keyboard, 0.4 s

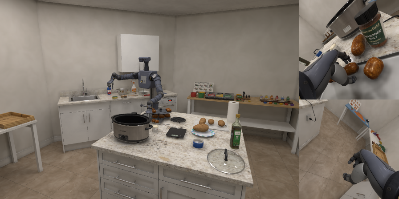R -586 427 2632, 0 100 1, -50 0 -87, 22, tips 15 21 124, 15 73 126, 7 43 74, -10 40 66, -21 39 59. L -24 687 1921, -2 97 -24, 7 24 97, 52, tips 15 -14 125, 24 -80 125, 6 -81 125, -10 -40 66, -21 -39 60. Base. Camera 715, 0 22 97, 100 0 0

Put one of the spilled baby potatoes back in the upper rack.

L> x32 thumb 0 -13 0 index 0 16 0 middle 0 17 0
